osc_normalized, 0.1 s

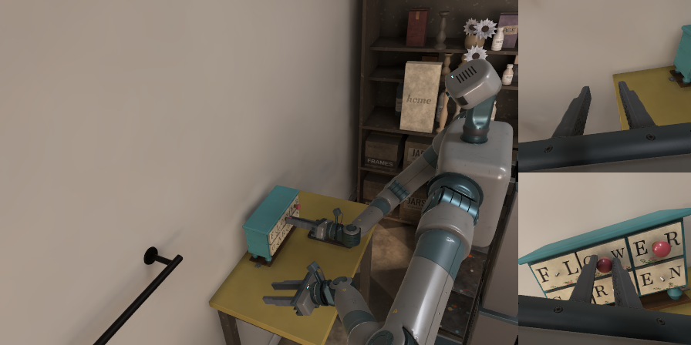R 655 2 150, 100 1 0, 1 -91 -42, 25. L 512 429 231, 90 0 -43, 0 -100 0, 48. Base. Camera 54 1116 1199, 46 -71 -53, -87 -48 -11

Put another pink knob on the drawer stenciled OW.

[0.000, 0.000, 0.000, 0.363, 0.013, -0.001, 0.74, 0.000, 0.000, 0.000, 0.000, 0.000, 0.000, 0.25, 0.000, 0.000, 0.000]
